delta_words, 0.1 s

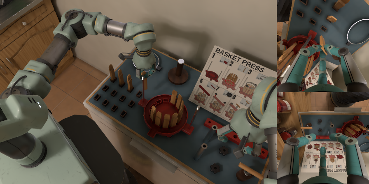R 268 627 220, 0 100 0, -43 0 91, 44, tips 0 -30 146, 26 15 146, -26 15 147. L 4 794 579, 0 100 -1, -44 0 90, 5, tips 0 13 148, 7 -5 147, -8 -5 147. Base. Camera 990, -2 85 52, 100 3 0

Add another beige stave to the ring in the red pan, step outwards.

R right 1 tipaway 0t500501499i500501500m500500499 L right 52 up 23 near 8 cw 37 close 5t500489495i495510495m505510495 B500500500
